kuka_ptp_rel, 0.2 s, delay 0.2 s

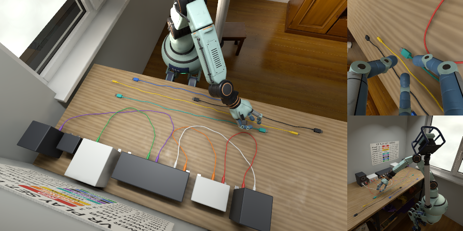R joints -38 21 102 68 28 73, 402 482 863, 9 74 -67, -4 -67 -75, 30, tips 0 -23 147, 20 11 147, -20 11 146. Torso joints 97. Base. Camera 799 272 1649, -38 -18 -91, -31 95 -6

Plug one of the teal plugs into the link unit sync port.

PTP_REL {A1 -0.05, A2 0.74, A3 -0.29, A4 0.28, A5 0.12, A6 -0.69}
